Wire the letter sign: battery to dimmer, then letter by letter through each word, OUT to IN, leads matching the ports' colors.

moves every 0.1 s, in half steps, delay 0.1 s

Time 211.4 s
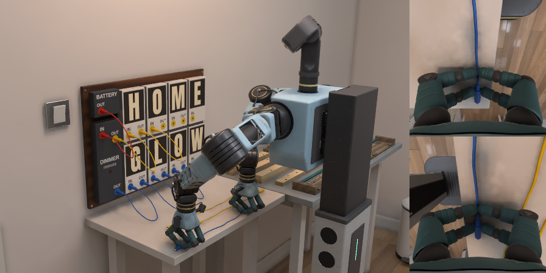C515 R538686659500600500422500563000t519493608i519508608m481513607r481488607e555591722 L485686594499600500577501436000t519507608i519492608m481487608r481512608e511587538

Rt500504501i500496501
Rt500499501i500500501 Lt499496497i500508494m500509495r500492495
Rt500505496i500491494m500491495r500509495 Lt499490492i500516486m500517487r500483487
Rt500510491i500483485m500483487r500517487 Lt499486487i500521478m500522479r500478479
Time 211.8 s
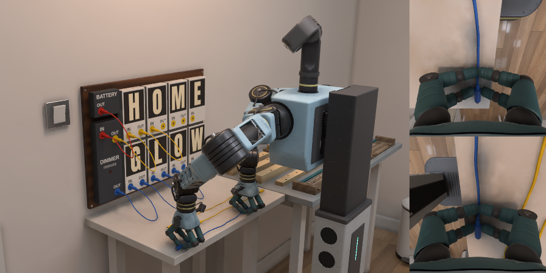C515 R538686659499600499422500563000t519494608i519508608m481512607r481488607e555591722 L485686595500600501577501436000t519506607i519494607m481489607r481511607e511587538

Rt500514487i500479478m500478480r500522480 Lm500520481r500480481
R502506502i500480480 L502504498t500487488
R502496502m500481482r500519482 L502494498
R502482502 L502482500
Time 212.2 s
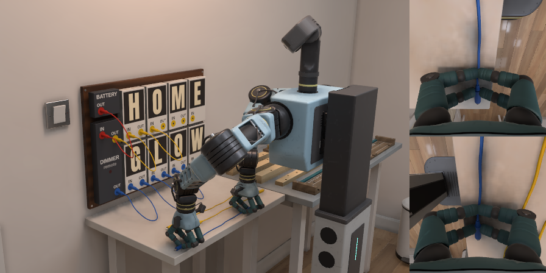C515 R538686660500600500422500563000t519495607i519506607m481510606r481490606e555591722 L485686594499600500577501436000t518505607i519495607m481490607r481509606e511588537

R502460502 L500458500
R504444501e502462510 L502442500i500519480
R504454499 L504452499
hold
